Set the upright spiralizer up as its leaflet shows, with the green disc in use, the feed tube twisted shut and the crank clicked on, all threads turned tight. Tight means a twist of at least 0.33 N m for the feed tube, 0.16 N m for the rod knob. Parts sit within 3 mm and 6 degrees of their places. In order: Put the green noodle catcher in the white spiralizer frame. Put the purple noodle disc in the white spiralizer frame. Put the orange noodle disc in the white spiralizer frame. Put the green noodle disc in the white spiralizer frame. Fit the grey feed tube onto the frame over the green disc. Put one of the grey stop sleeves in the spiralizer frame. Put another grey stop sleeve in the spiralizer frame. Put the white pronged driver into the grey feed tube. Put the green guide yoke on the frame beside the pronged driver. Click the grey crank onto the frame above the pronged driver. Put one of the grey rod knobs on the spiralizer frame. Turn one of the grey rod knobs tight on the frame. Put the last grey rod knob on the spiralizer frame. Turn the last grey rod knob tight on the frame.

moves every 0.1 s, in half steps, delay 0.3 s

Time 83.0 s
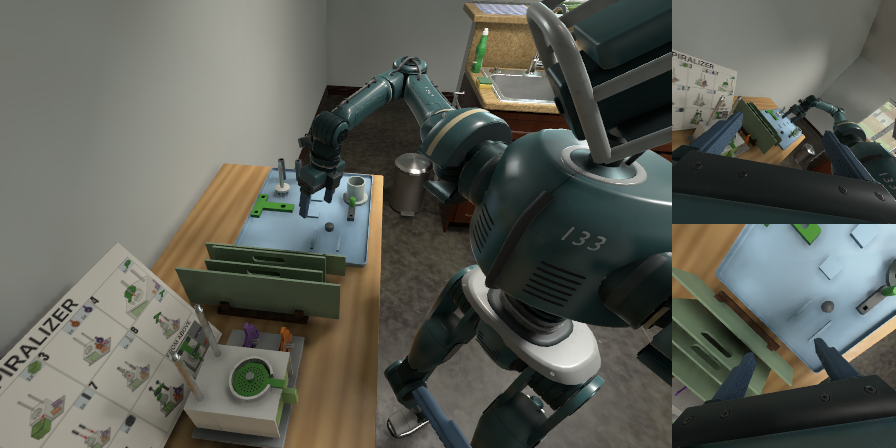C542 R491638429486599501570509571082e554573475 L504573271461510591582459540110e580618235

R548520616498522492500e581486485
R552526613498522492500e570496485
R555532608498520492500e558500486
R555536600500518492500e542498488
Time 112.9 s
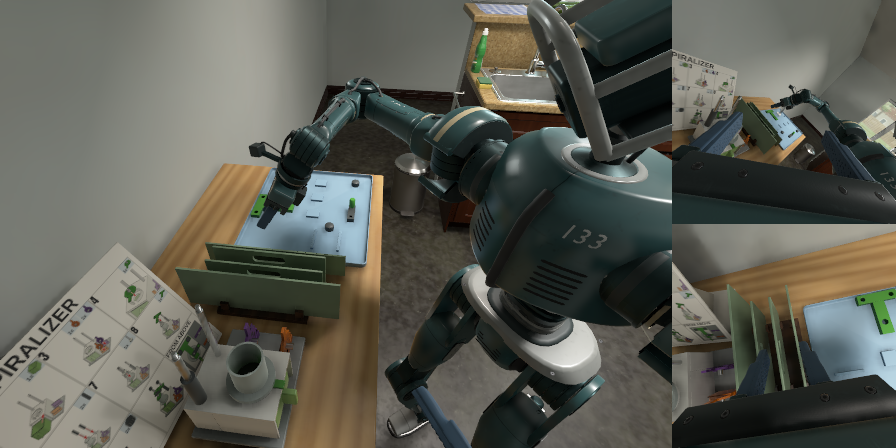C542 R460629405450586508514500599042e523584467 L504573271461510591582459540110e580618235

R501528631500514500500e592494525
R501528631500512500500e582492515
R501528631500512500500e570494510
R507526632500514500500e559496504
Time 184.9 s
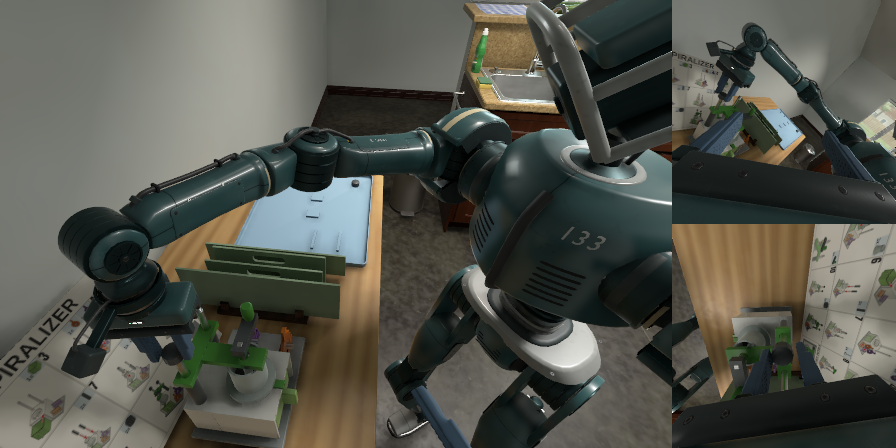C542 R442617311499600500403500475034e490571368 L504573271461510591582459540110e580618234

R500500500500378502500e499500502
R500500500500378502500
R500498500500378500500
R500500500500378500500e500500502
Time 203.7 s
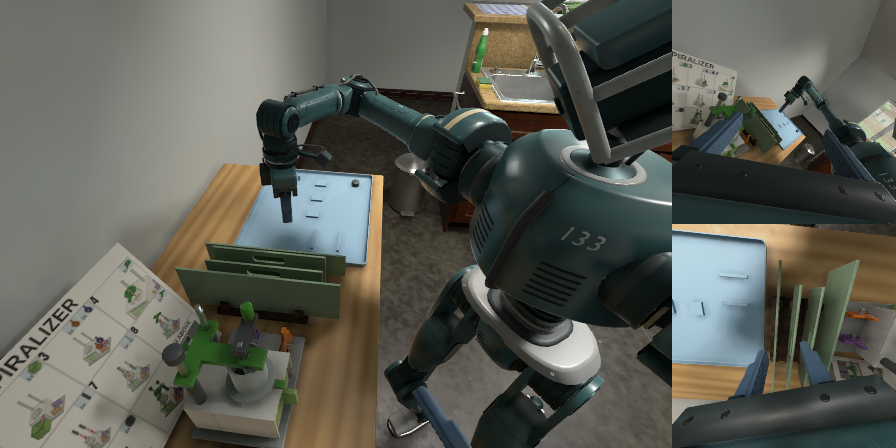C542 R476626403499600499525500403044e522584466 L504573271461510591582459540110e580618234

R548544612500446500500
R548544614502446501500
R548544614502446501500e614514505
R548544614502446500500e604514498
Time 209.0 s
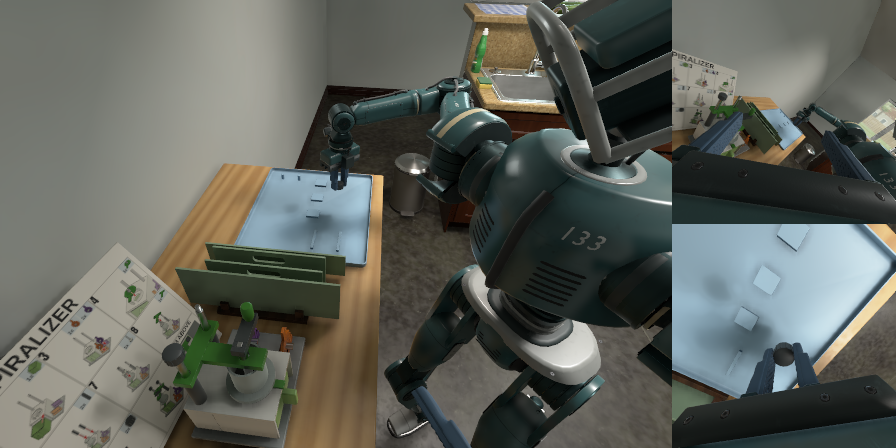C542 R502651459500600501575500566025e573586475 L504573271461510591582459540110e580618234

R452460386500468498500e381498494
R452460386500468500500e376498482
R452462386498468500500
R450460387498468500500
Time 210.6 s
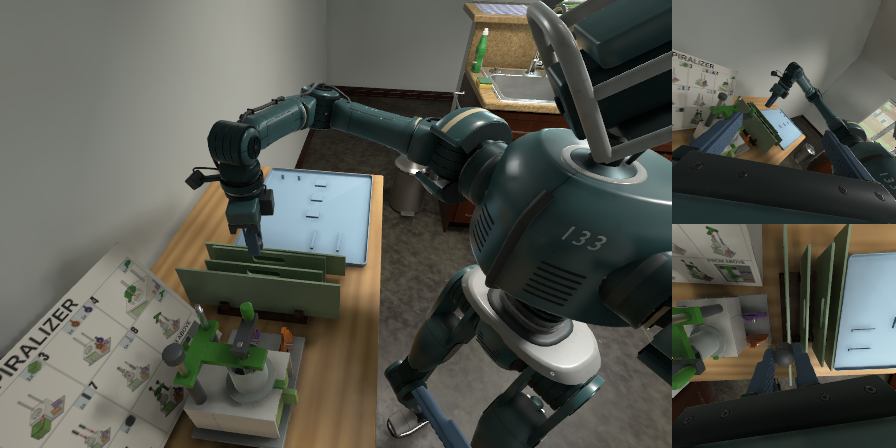C542 R459617360500600501491499600025e487576424 L504573271461511591582459540110e580618234

R461480415499476502500e497474402
R470494433499482502500e499488418
R480512462499488502500
R490522486
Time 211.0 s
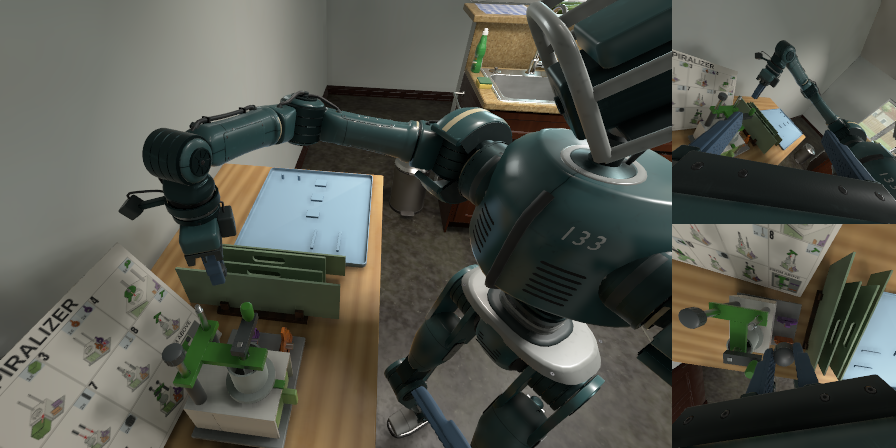C542 R449609338500600500470500595025e484570399 L504574271461511591582459540110e580618234

R496518499
hold
hold
hold
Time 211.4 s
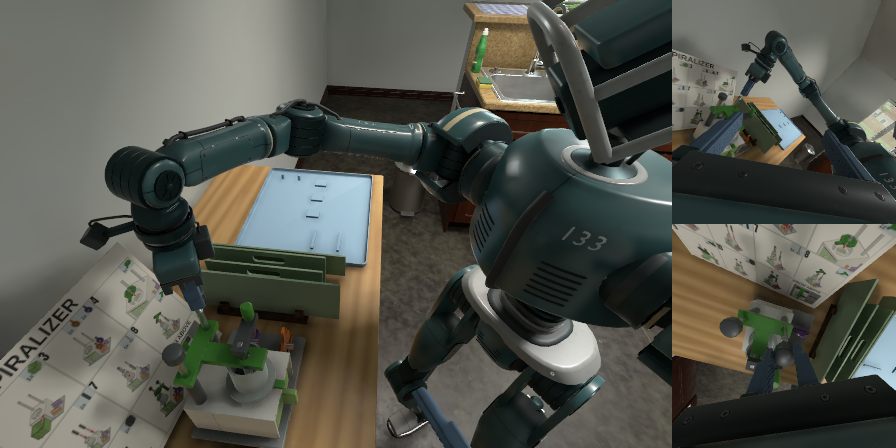C542 R446611330499600500463500593025e484572393 L504573271461511591582459540110e580618234

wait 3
R498502500
R498508500
R498512499501500498500
R498512499
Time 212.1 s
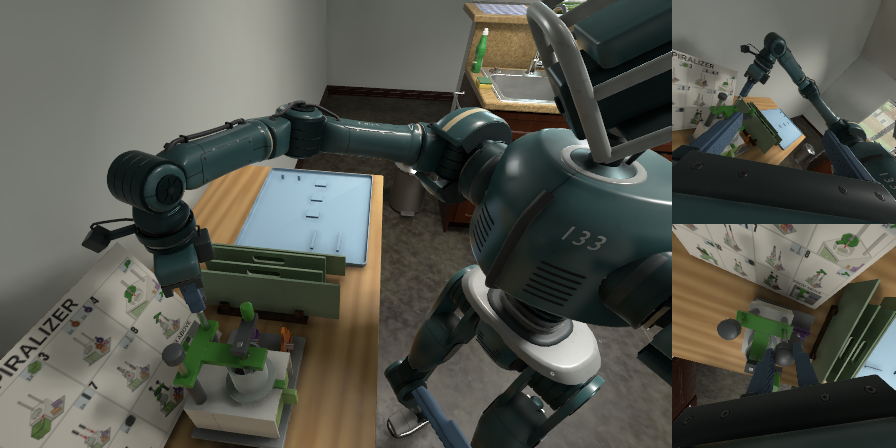C542 R446612331499600500463500593025e484572394 L504573271461510591582459540110e580618234

R498512499
R498512500
R499512502
R498512500
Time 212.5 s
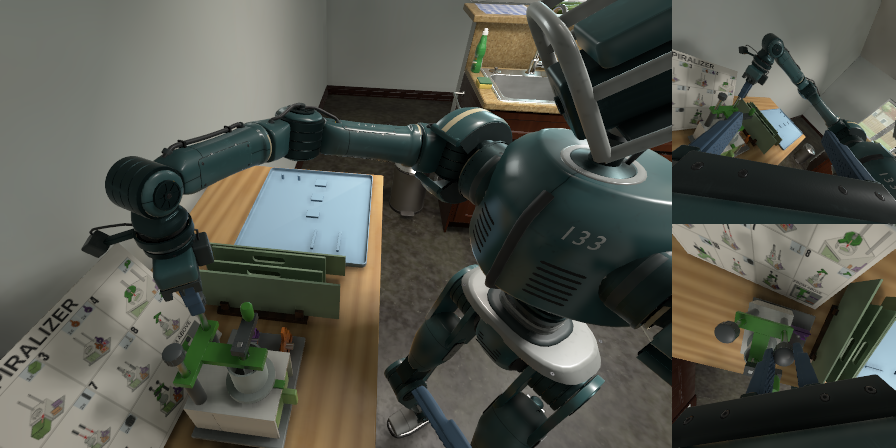C542 R445614330500600501463499593025e484573393 L504573271461510591582459540110e580618234

R500510500
hold
hold
R500506500500526500500
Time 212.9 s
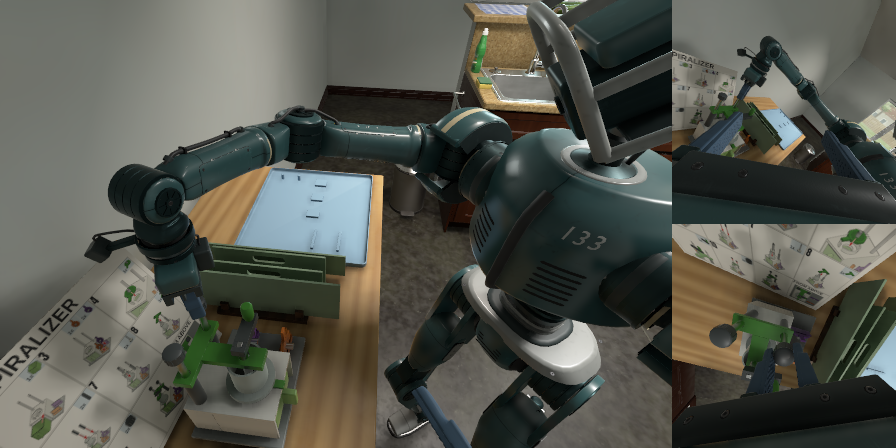C542 R445616330500600500463500593025e484574393 L504573271461510591582459540110e580618234

R498504500501556498500
R498504500501586498500e502494500
R498504500502608500500
R498504500502618500500
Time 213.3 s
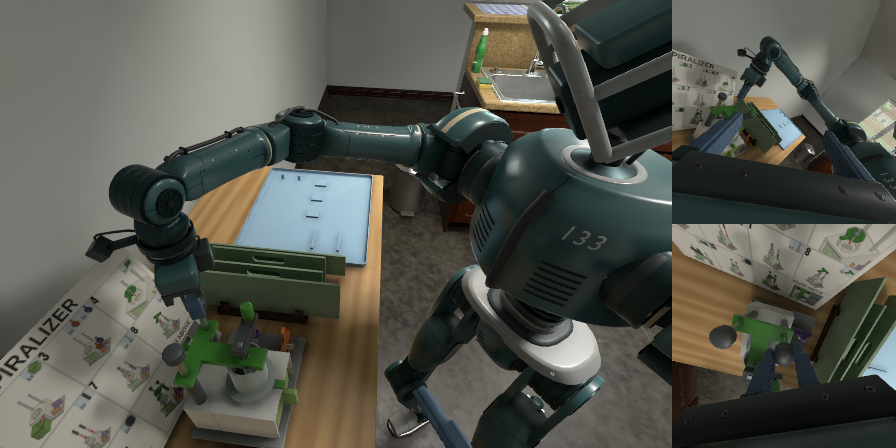C542 R445616330500600500475500597025e483574393 L504573271461510591582459540110e580618234

R498504500501620498500
R498504500501620498500
R498504500501620498500e500496500
R498504500501620498500
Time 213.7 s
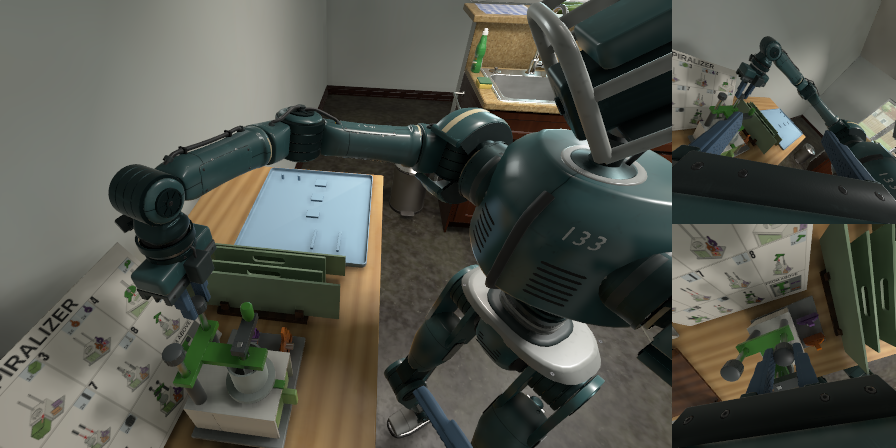C542 R445616330500600500550500587025e484574393 L504573271461511591582459540110e580618234

R498504500501620498500
R498504500501620498500e502494500
R498504500501620498500
R498504500501618496500
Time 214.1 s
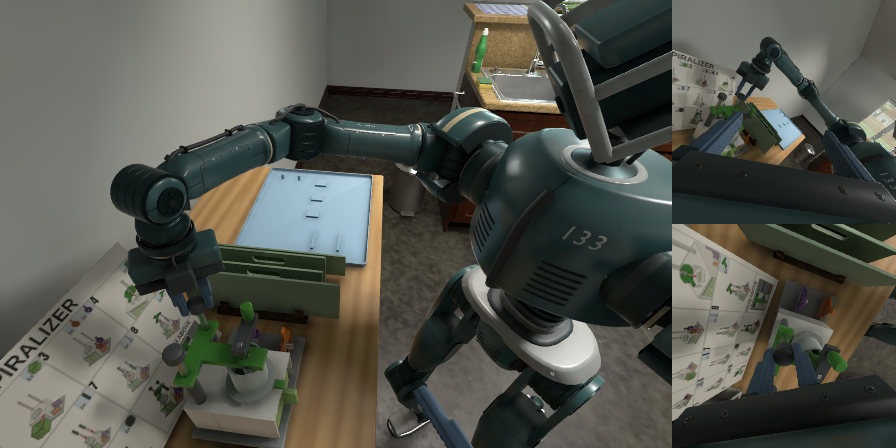C542 R445616330499600499598501518025e484573394 L505573271461510591582459540110e580618234

R498504500501618496500
R498504500501620498500e502498501
R498504500500620498500
R498504500500620498500
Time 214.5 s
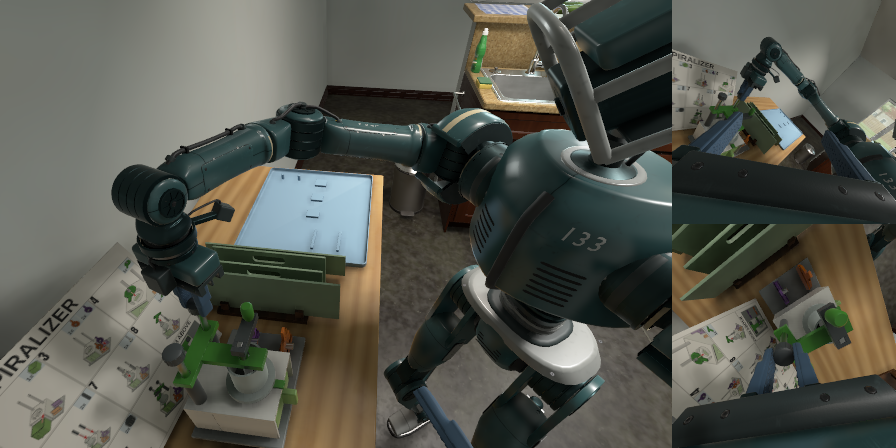C542 R445616330499600500577501437026e484573393 L505573271461510591582459540110e580618234

R499504502500620498500e501494504
R500504502500620498500
R500506502502618500500
R500506500501618498500
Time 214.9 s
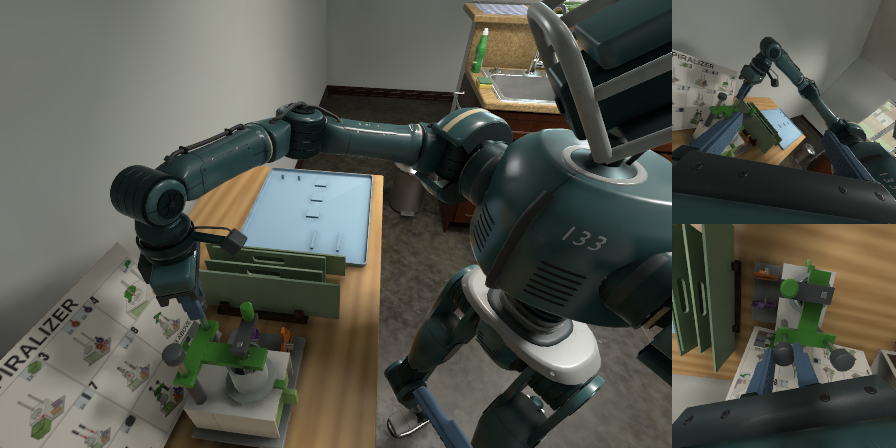C542 R445616330499600501501501400025e484571393 L505573271461510591582459540110e580618234

R500506500501620498500
R500506500501620498500e502494500
R500506502501616498500
R500506502501598498500
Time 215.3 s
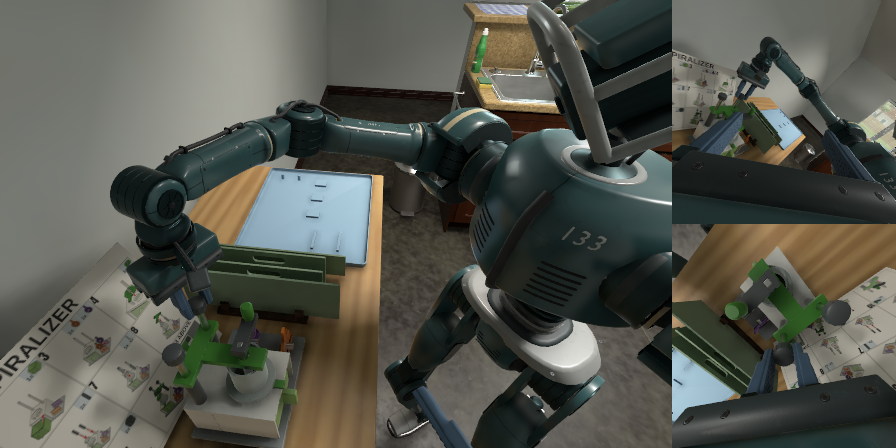C542 R445616330499600500424500435025e484571393 L505573271461510591582459540110e580618234

R500506500501568498510
R500506500501514498509
R500504500501460498500
R500498500500416500500e500500498
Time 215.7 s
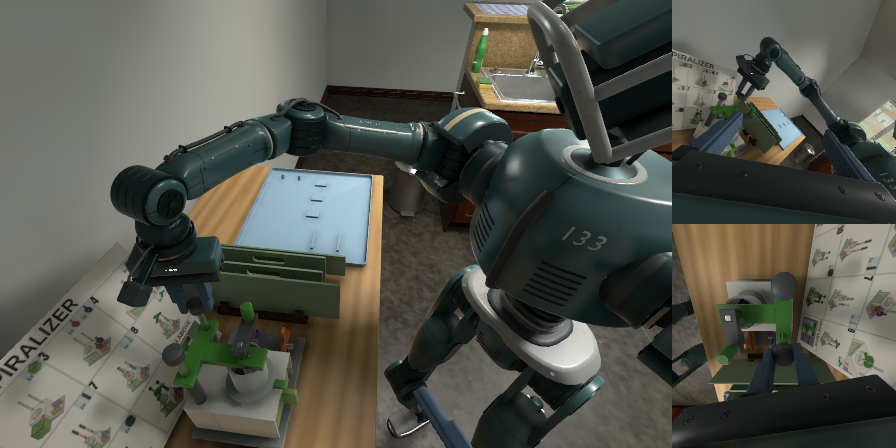C542 R445616330499600500400499509026e484570394 L505573271461510591582459540110e580618234

R500498500498390500500
R500500500498380500500e501498504
R500502500500378500500
R500500500500378502500
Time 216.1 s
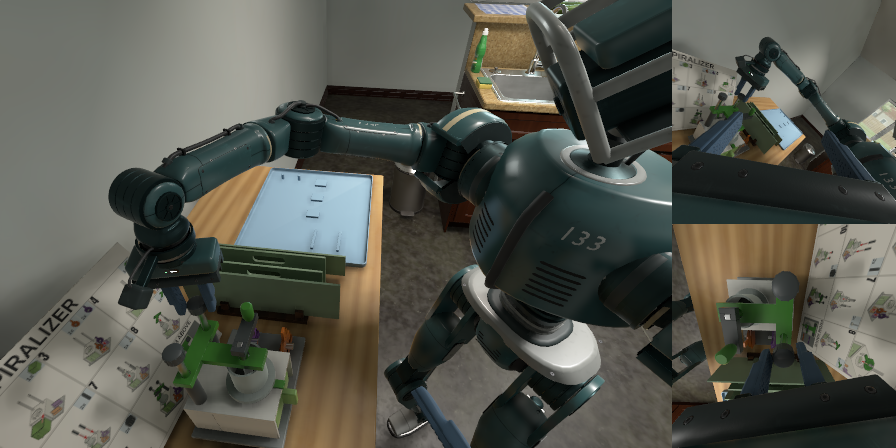C542 R445617330499600501405500469034e484571393 L504573271461510591582459540110e580618234

R500500500498378500500
R500500500498378500500e498504500
R500500500500378500500
R500500500500378502500
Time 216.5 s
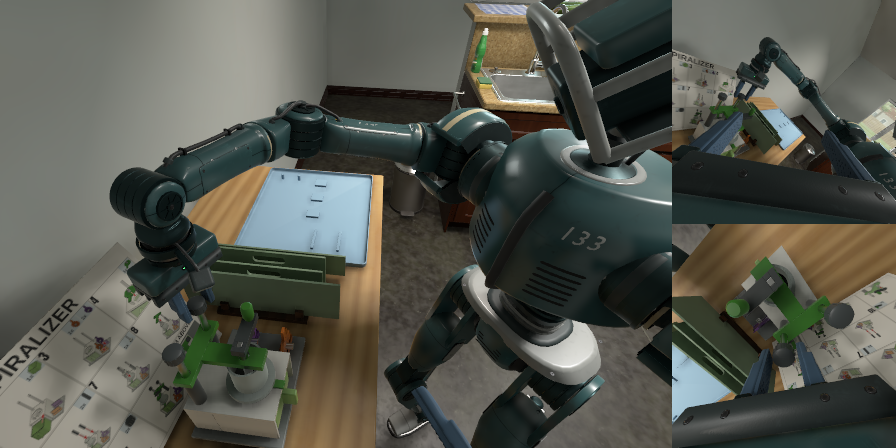C542 R445617330499600501464500407034e484572394 L504573271461510591582459540110e580618234

R500500500498378500500e500500502
R500500500498378500500
R500500500498378500500
R500500500500378502500e500502498
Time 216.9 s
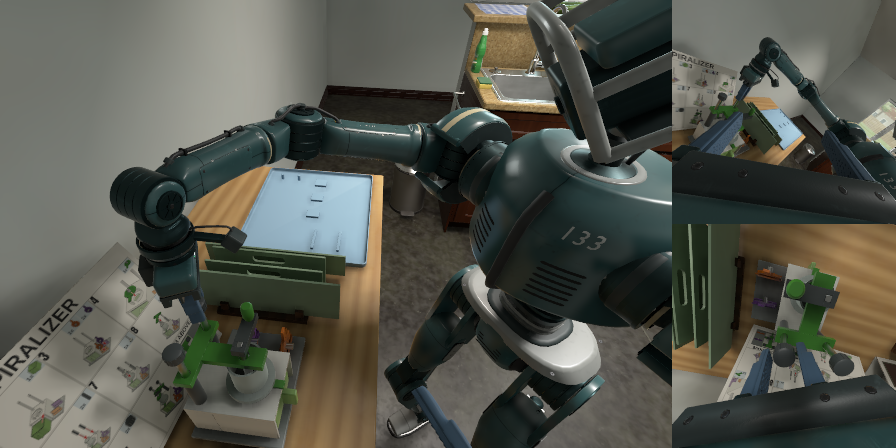C542 R445617330499600500551501414034e484573394 L504573271461510591582459540110e580618234

R500500500500378502500
R502500500498378500500
R502502500500378500500e502500501
R498500500499378502500
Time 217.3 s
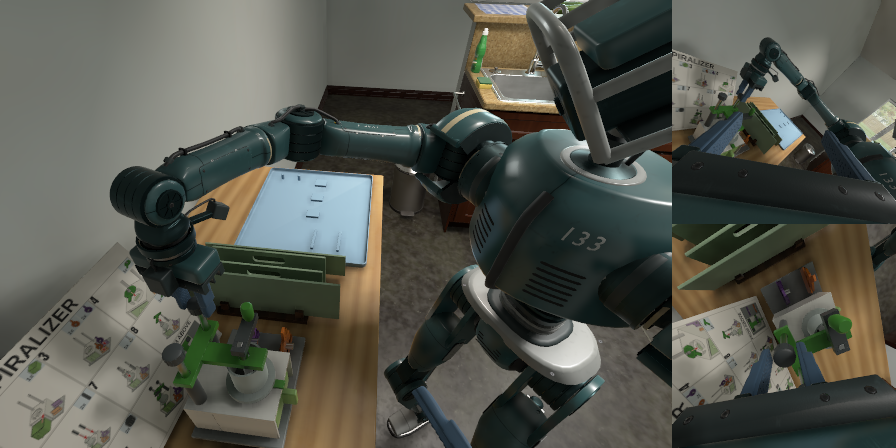C542 R445617331500600500599500486034e484573393 L504573271461511591582459540110e580618234

R500498500499378502500
R500500500500378500500
R500500500500378500500e502498500
R500500500498378500500
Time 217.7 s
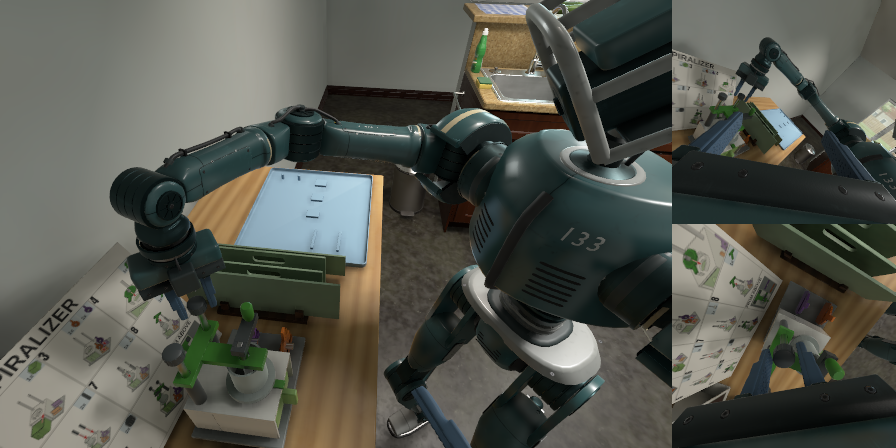C542 R445617330500600500573500568034e484574394 L504573271461511591582459540110e580618234

R500498500499382502500
R500500500500400502500
R500500500500430500485e500498498
R500500500500486500500
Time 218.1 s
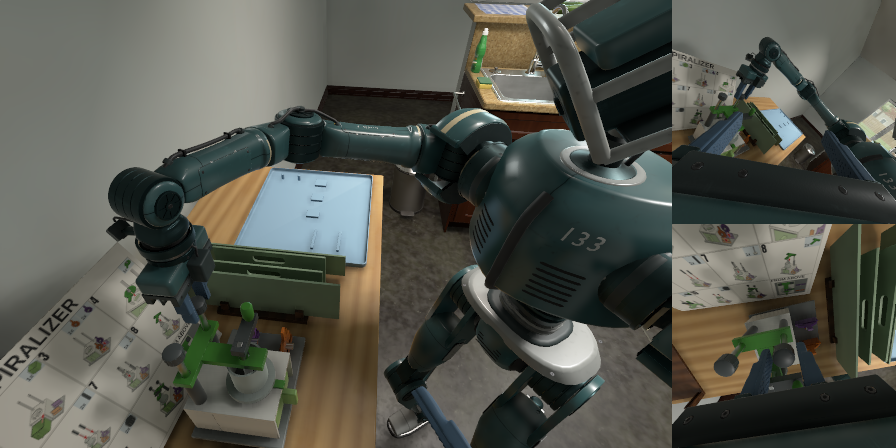C542 R445617331500600501482500598034e483574393 L504573271461510591582459540110e580618234

R498500500500540500500
R500502500500584500500
R500502500500610500500e501494504
R500502500500620498500
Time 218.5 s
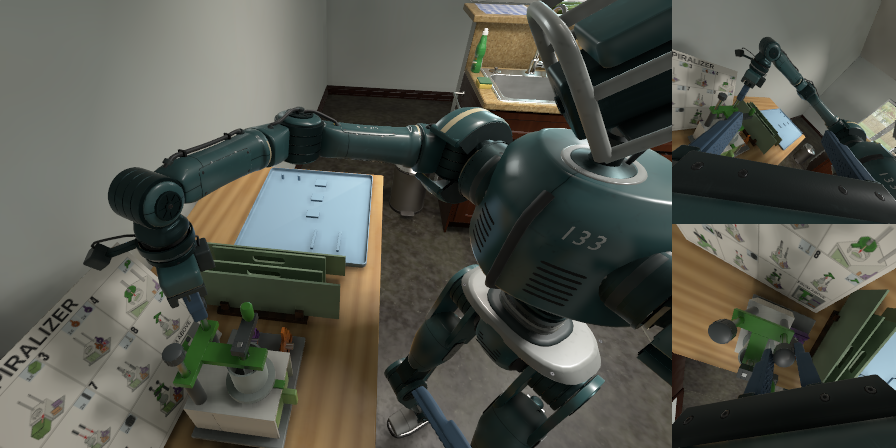C542 R445617330500600501461499592026e483574393 L504573271461510591582459540110e580618234

R500502500501622498490
R500502500501622498500
R500502500501622498500e500498500
R500502500501622498500
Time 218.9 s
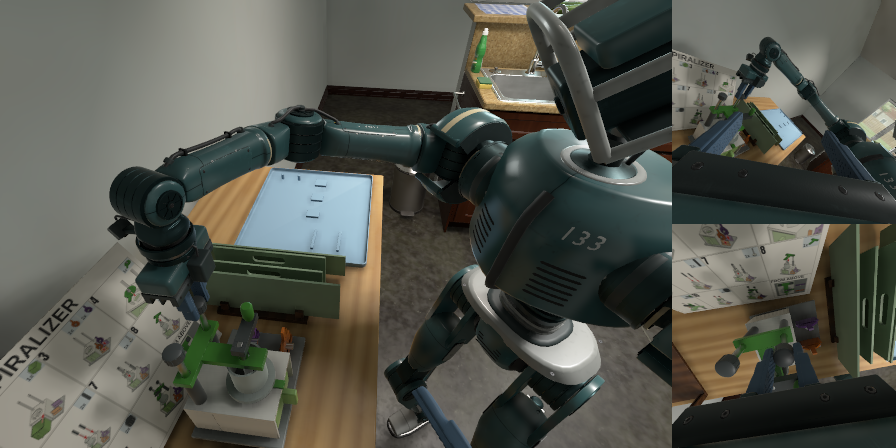C542 R445617330500600500538500592026e484574393 L504573271461510591582459540110e580618234

R500502500501622498500
R500502500501624498500e502496501
R500502500501624498500
R500502500501622496500
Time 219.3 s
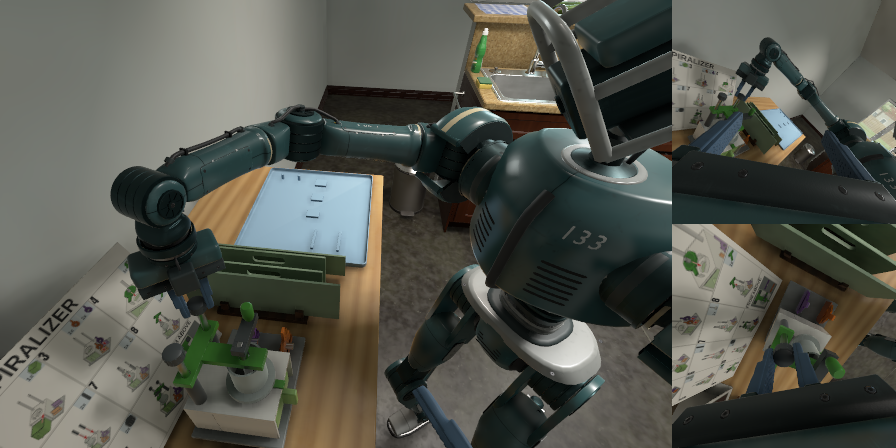C542 R445617330499600500596501528026e483574394 L504573271461510591582459540110e580618234

R500502500499622496500e500496500
R500502500500622498500
R500502500500622498500
R500502500500622498500
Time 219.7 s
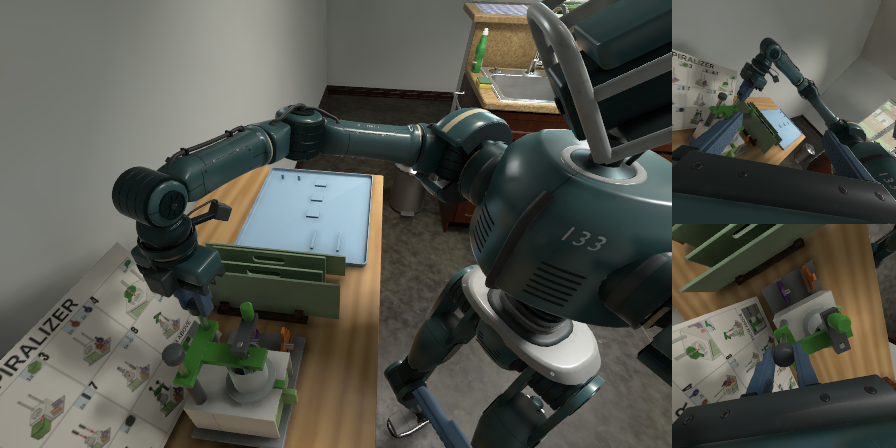C542 R445617330499600500582501442026e484573394 L504573271461511591582459540110e580618234

R500502500500622498500e502494501
R500502500500622498500
R500502500500622498500
R500502500500622498500
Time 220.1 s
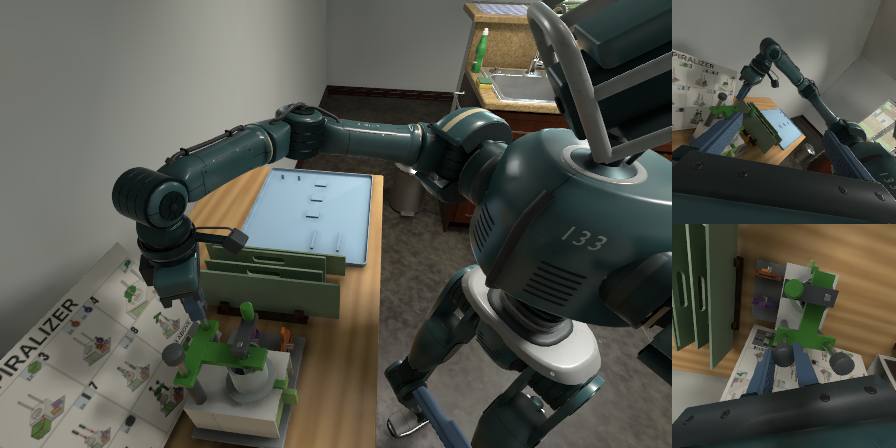C542 R445617330499600501506501400026e484572394 L504573271461510591582459540110e580618234

R500502500500622498500e500496498
R500502500500622498500
R500502500500618498500
R500502500500600498500e500496498
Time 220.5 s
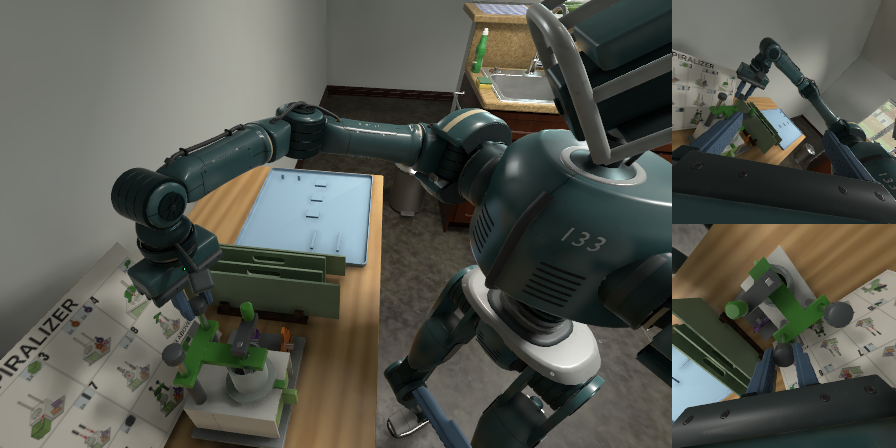C542 R445617330499600501426500433026e484571393 L504573271461511591582459540110e580618234

R500502500500576498500
R500502500500542498500
hold
R500502500500502498500
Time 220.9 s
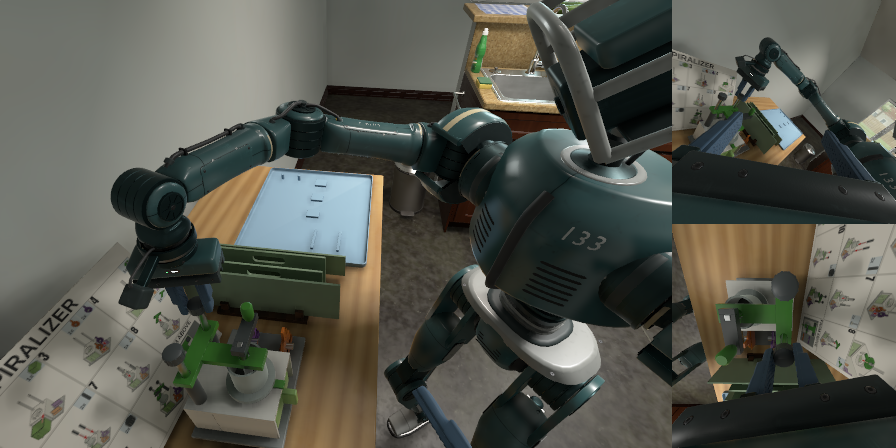C542 R445617330499600501400499505026e484570393 L504573271461510591582459540110e580618234

hold
R500502500500494498510
R500502500500472498508
R500500500500444500500
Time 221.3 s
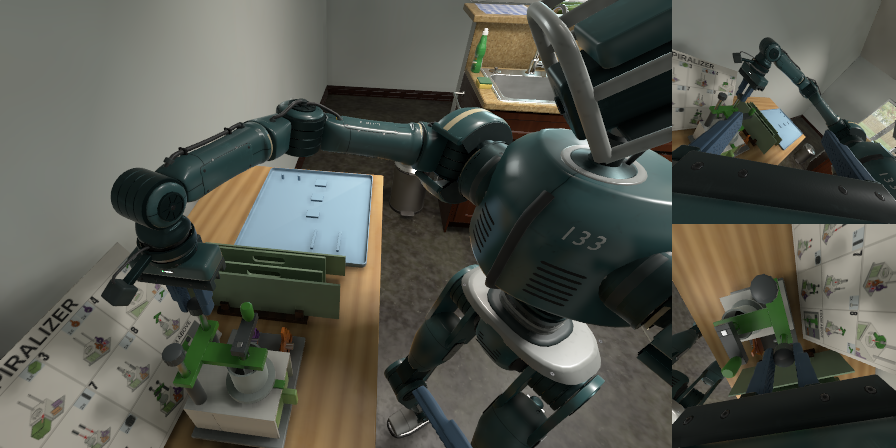C542 R445617330499600501402499517026e484570393 L504573271461510591582459540110e580618234

R500498500500412500500e499500496
R500500502500390500500
R500500500500380500500
R500500500500378500500e500500498
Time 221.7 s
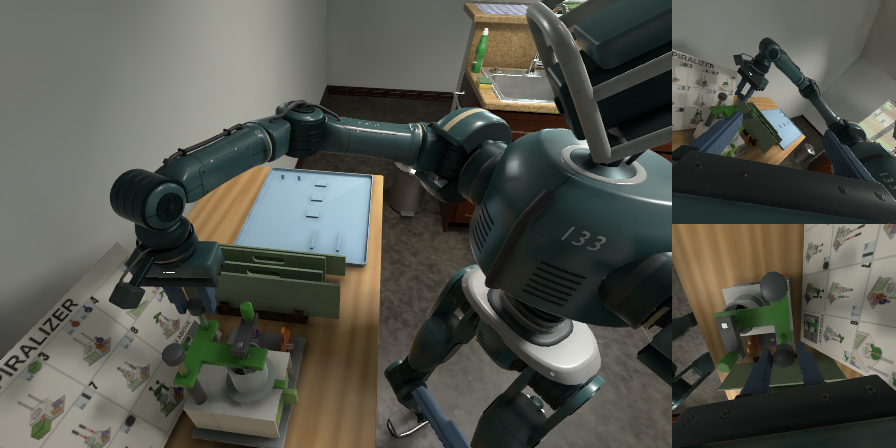C542 R445617330499600501401499489034e484571393 L504573271461511591582459540110e580618234

R500500500500378500500
R500498500500378500500
R500500500500378500500e500502500
R498500500500378502500
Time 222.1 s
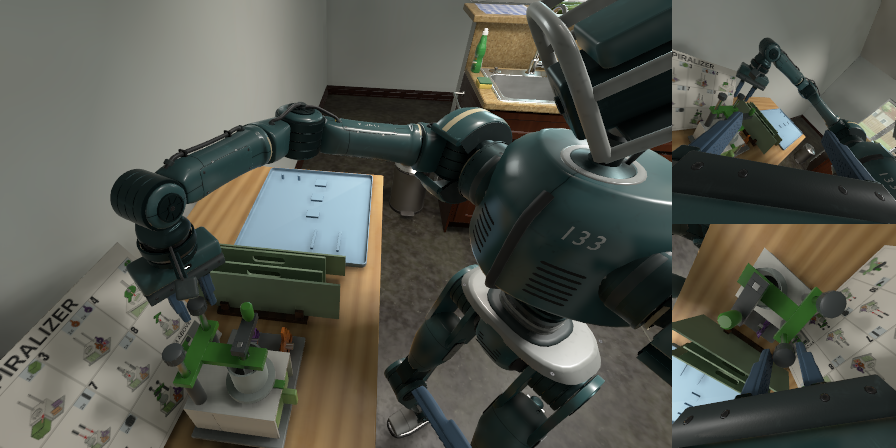C542 R445617331499600502445501417034e484572393 L504573271461511591582459540110e580618234

R498500500500378502500
R500500500500378500500e500498502
R500500500500378500500
R500500500500378500500
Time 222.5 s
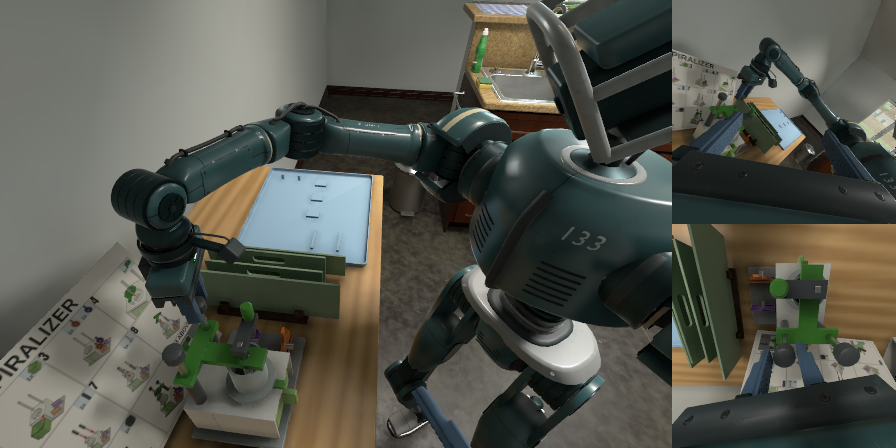C542 R445617331498600501531502405034e484573394 L504573271461510591582459540110e580618234

R500500500500378500500
R500500500500378500500e500500502
R500500500500378502500
R500500500500378502500
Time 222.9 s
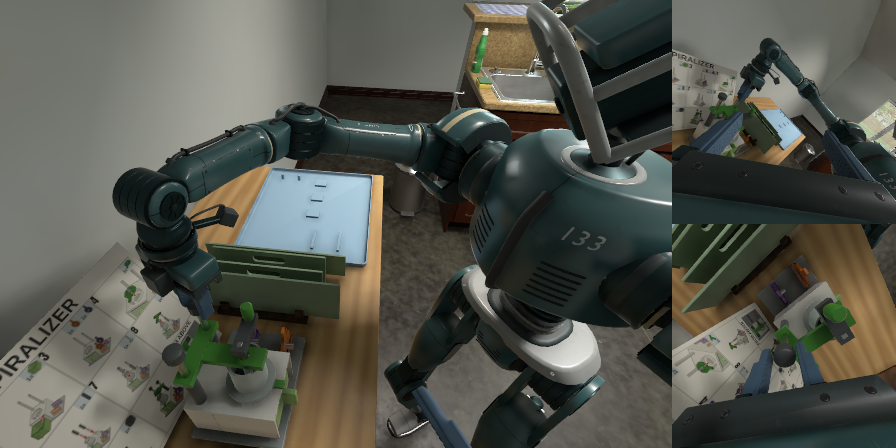C542 R445617331498600501593502464034e484573394 L504573271461511591582459540110e580618234

R500500500500378500500
R500500500500378500500e500500500
R500500498500378502500
R500500500500378502500
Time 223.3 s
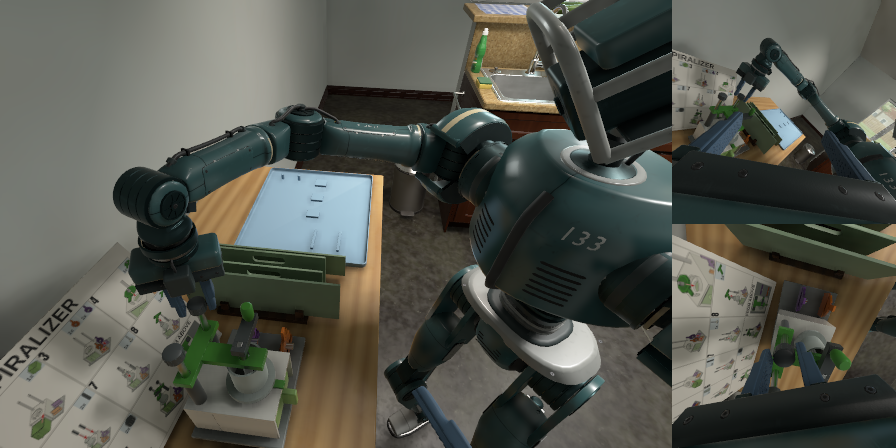C542 R445617331499600500580501560034e483574394 L504573271461510591582459540110e580618234

R502500500500378500500e500500498
R500500500500382500500
R500500500500400500500
R500500500500430500486
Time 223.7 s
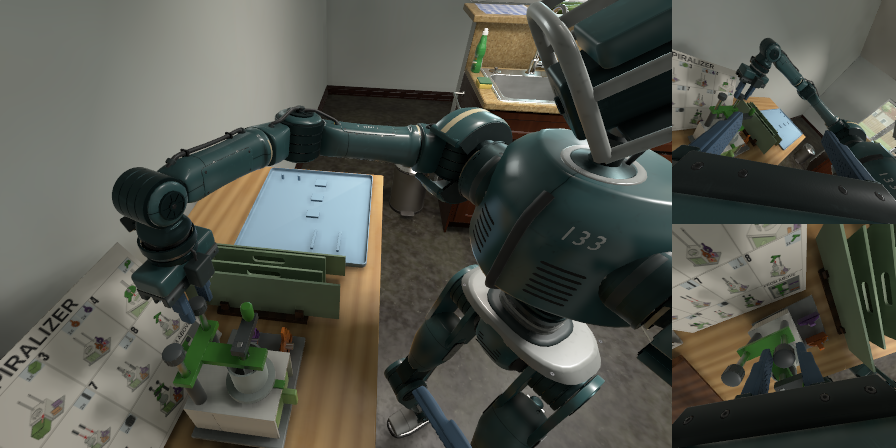C542 R445617331499600500514500599034e483574394 L504573271461510591582459540110e580618234

R500500500500486500500
R500500500500542500500e500496500
R500500500500586500500
R500502500500610500500
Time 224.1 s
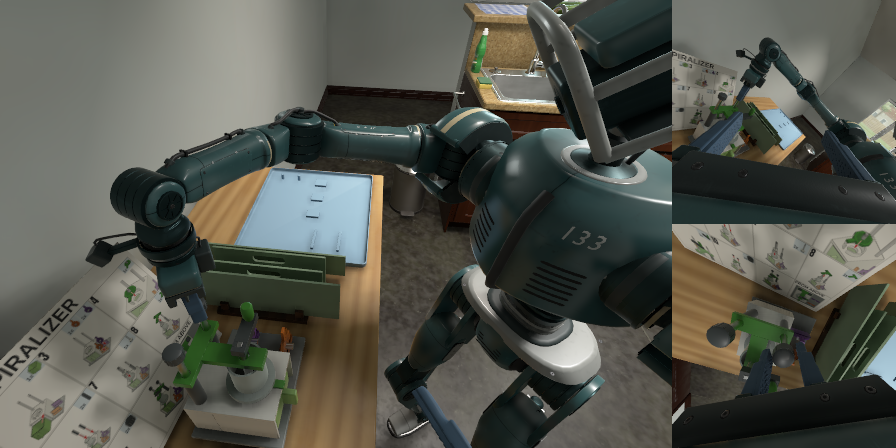C542 R445617330500600500454500589027e483575393 L504573271461510591582459540110e580618234

R500502500500620500500e500494502
R500502500500622500490
R500502500500622500500
R500502500500622500500
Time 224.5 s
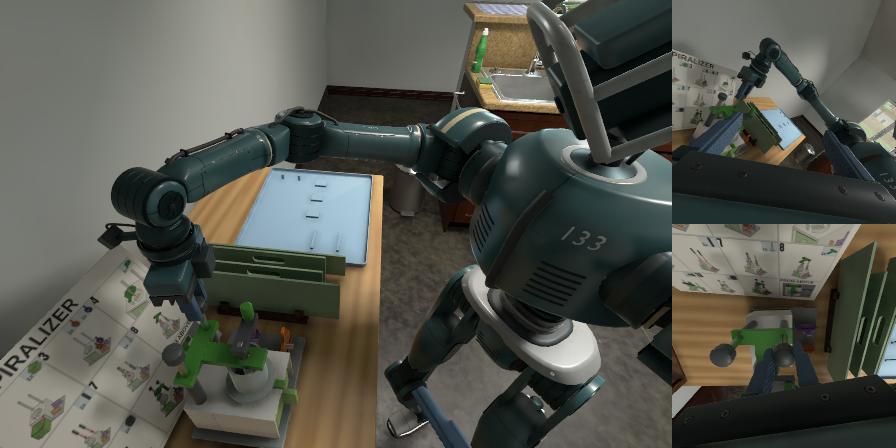C542 R445617330499600500517500599026e483574394 L504573271461511591582459540110e580618234

R500502500500622500500e500498498
R500502500500622498500
R500502500500622498500e502494501
R500502500500622500500
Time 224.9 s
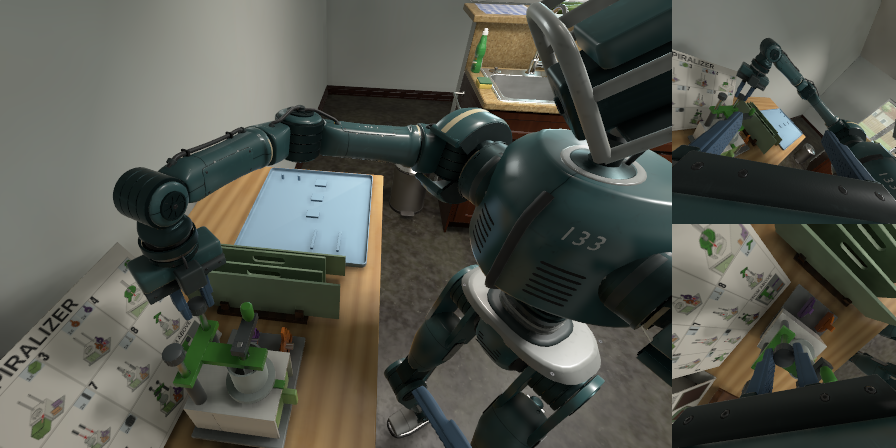C542 R445617330498600500587501548026e484574394 L504573271461511591582459540110e580618234

R500502500500622500500
R498502500500622498500e502496501
R498502500500622500500
R498502500500622500500
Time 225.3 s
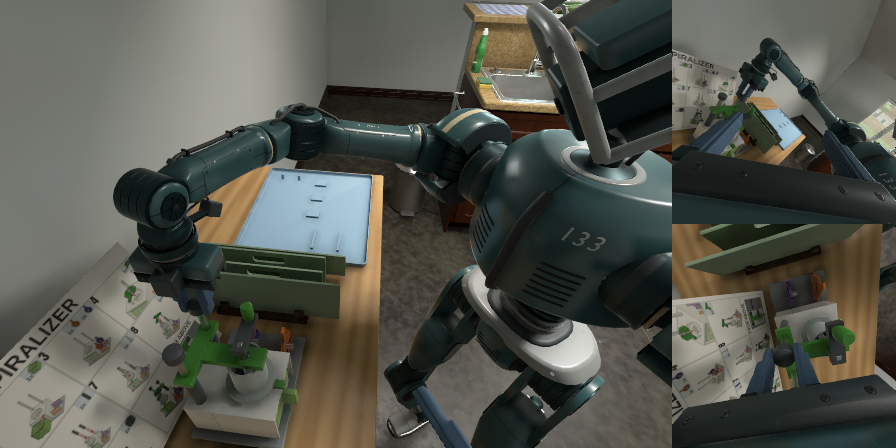C542 R445617331498600501593502462026e484573394 L504573271461510591582459540110e580618234

R498502500500622500500
R500502500500622500500e500498498
R500502500500622500500
R500502500500622500500e503494503
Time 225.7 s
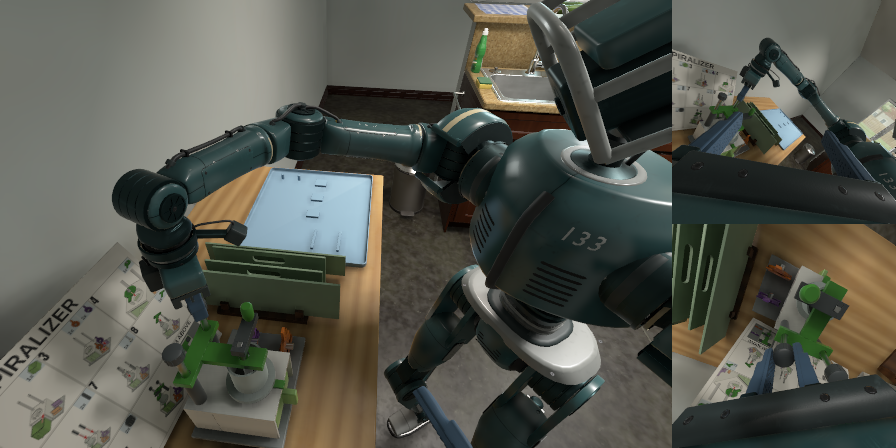C542 R445617331499600502528502404026e484572393 L504573271461510591582459540110e580618234

R500502500500622500500
R500502500500622500500
R500502500500622500500e500498502
R500502500500620500500
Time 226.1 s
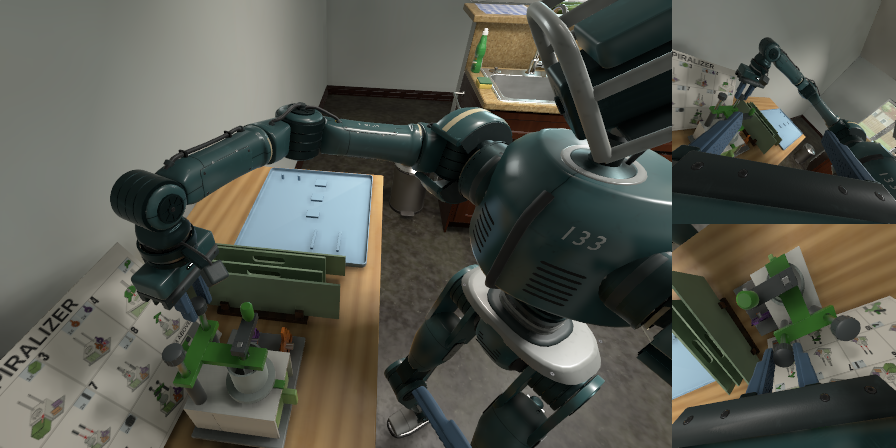C542 R445617330499600502443501418026e484571393 L504574271461510591582459540110e580618234

R500502500500600500500
R500502500500570500510
R500502502500514500508e501494504
R500500500498460500500
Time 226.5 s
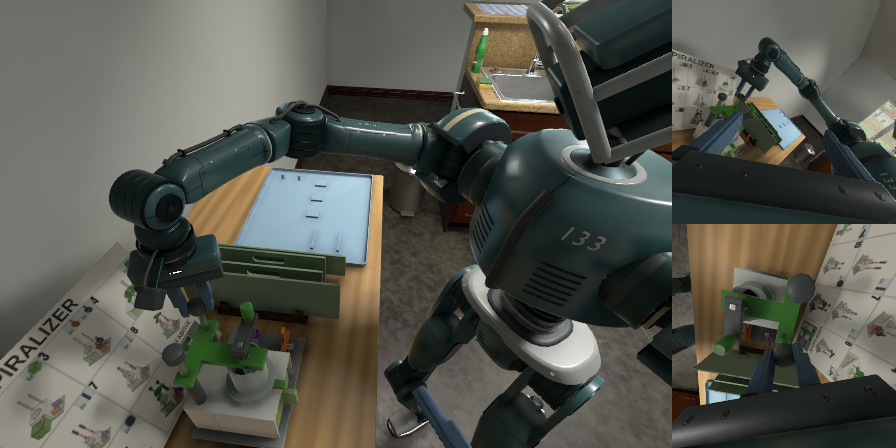C542 R445617330500600502400500491026e484571393 L504573271461510591582459540110e580618234

R500498500498416500500
R500500500500390500500
R498500500500380502500e500500498
R500500500500378500500
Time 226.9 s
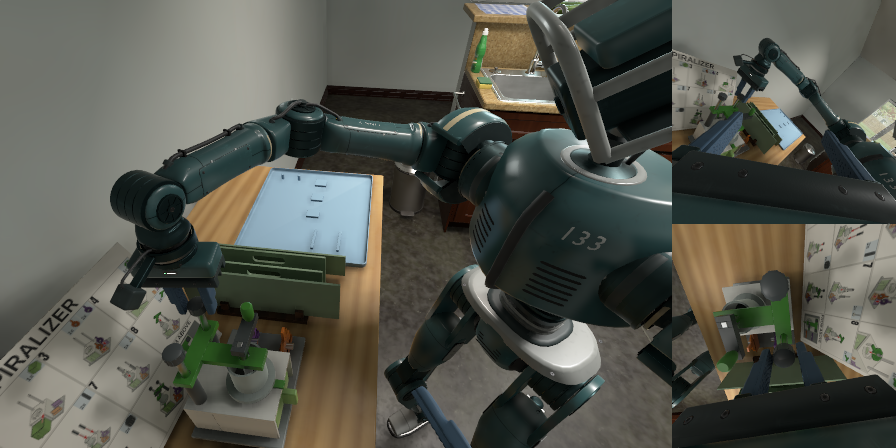C542 R445618331500600501401500489034e484571393 L504573271461510591582459540110e580618234

R500498500500378500500
R500500500500378500500e500500500
R500500500500378500500
R500498500500378502500
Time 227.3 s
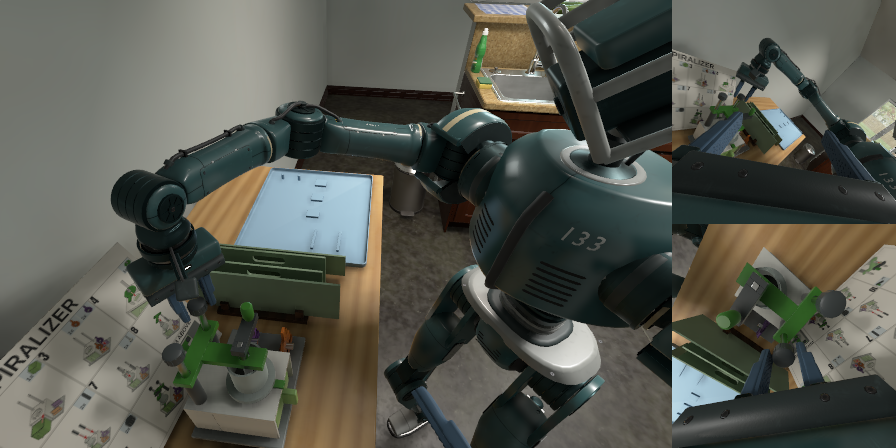C542 R445618331499600502445501417034e484572393 L504573271461511591582459540110e580618234

R500500500500378500500
R500500500500378500500e500498502
R500502500500378500500
R500500500500378502500
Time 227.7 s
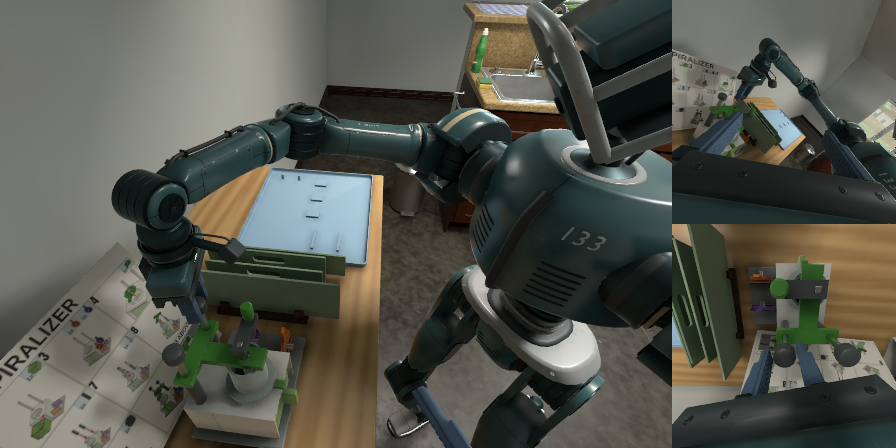C542 R445617331498600501531502405034e484573394 L504573271461510591582459540110e580618234

R500500500500378502500
R500500498500378500500e500500500
R500500500500378500500
R500498500500378500500
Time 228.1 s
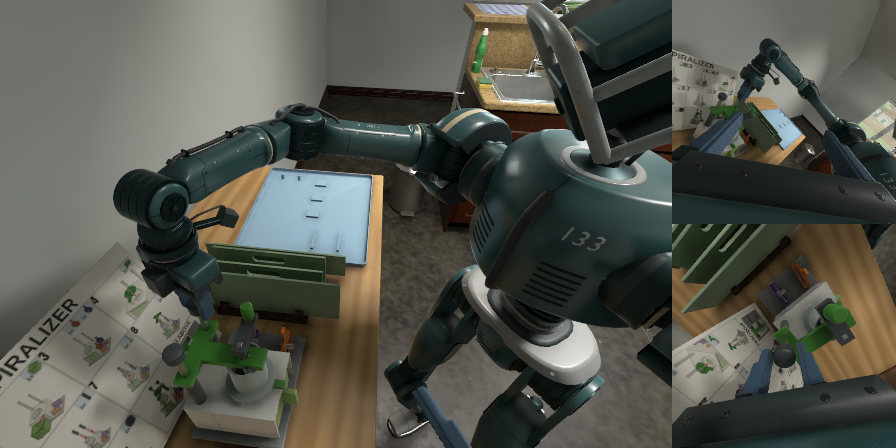C542 R445617331498600501593502464034e484573394 L504573271461510591582459540110e580618234

R500502500500378502500e500500502
R498500500500378502500
R500498500500378500500
R500500500500378500500
